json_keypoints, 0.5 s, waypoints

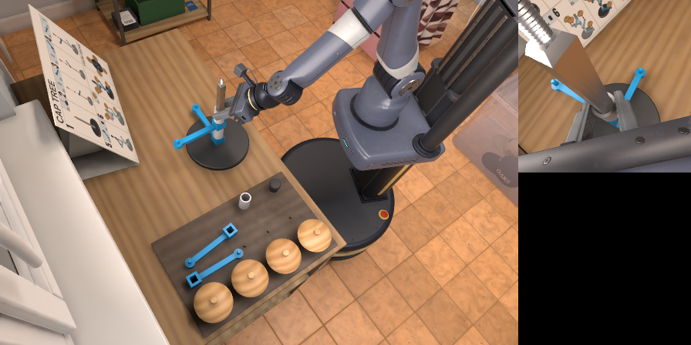R 569 0 165, 64 -31 -71, -43 -90 1, 29. Base. Camera 707 644 1005, -21 -45 -87, -97 20 13
{"arm": {"points": [492.1, 37.2, 249.2, 579.2, 22.4, 164.4, 558.3, -22.1, 164.9]}, "base": [0.0, 0.0, 0.000]}

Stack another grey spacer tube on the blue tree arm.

{"arm": {"points": [491.4, 37.3, 249.2, 582.0, 30.2, 164.2, 553.8, -29.6, 164.9]}, "base": [0.0, 0.1, 0.000]}
